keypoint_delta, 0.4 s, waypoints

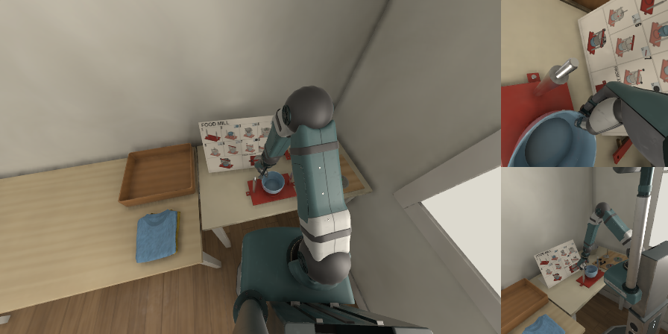R 81 787 469, 36 92 -13, -61 34 71, 0, tips 15 40 124, 20 54 125, 4 53 125. Base. Head 2 56. Camera 863, 0 83 55, 100 0 0

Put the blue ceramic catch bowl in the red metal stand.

R501515500500500499500501499t500518493i500488495m500494497 B500500500 E500500
